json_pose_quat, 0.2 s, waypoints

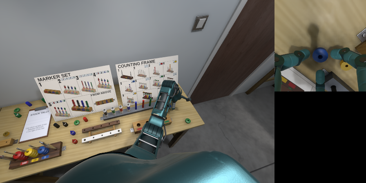R 326 -482 817, 0 0 -100, 6 100 0, 45, tips 0 -31 152, 26 15 152, -27 15 152. Base. Head -35 52. Camera 92 -43 1526, 51 -35 -79, -57 -82 0
{"arm": {"position": [0.326, -0.482, 0.817], "rotation": [0.000, -0.031, -1.000, -0.001], "gripper": 0.045, "thumb": [0.000, -0.031, 0.152], "index": [0.026, 0.015, 0.152], "middle": [-0.027, 0.015, 0.152]}, "base": [0.000, 0.000, 0.000], "head": [-0.610, 0.907]}

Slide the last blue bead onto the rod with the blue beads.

{"arm": {"position": [0.326, -0.482, 0.800], "rotation": [0.000, -0.032, -1.000, 0.000], "gripper": 0.044, "thumb": [0.000, -0.030, 0.152], "middle": [-0.026, 0.015, 0.152]}, "head": [-0.608, 0.907]}
